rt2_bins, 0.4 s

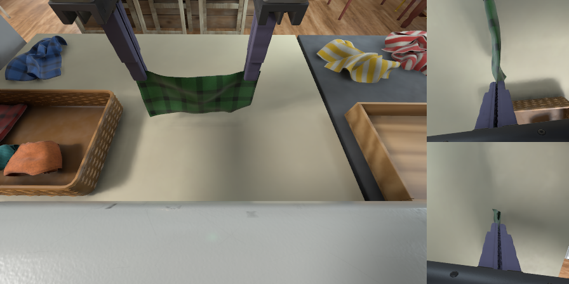R 411 -71 936, 7 0 -100, -100 0 -7, 2. L 411 139 936, 7 0 -100, -100 0 -7, 2. Base. Head 0 60. Camera 137 0 1145, 50 0 -87, 0 -100 0

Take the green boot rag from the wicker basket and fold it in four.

0 128 128 128 128 128 128 255 128 128 128 128 128 128 255 128 128 128 128 128
